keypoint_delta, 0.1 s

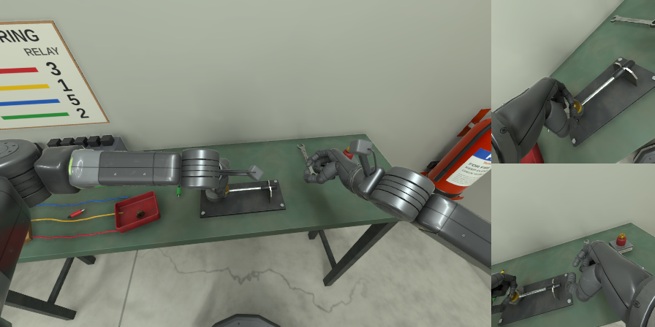R 150 404 364, -71 64 28, 37 0 93, 5, tips 17 33 106, 18 62 108, 7 44 74, -10 41 66, -21 39 59. L -63 482 363, 0 100 0, -4 0 -100, 0, tips 17 -36 105, 19 -57 107, 6 -44 70, -10 -40 62, -21 -39 56. Head 2 45. Camera 1405, 0 72 69, 100 0 0

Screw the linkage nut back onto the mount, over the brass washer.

R500500500501499503497499495t500500500i500500499m500500500r500500500l500500500 L500499501492500502510500497t503483490i504518489m500500497r500500497l501499499 E500500
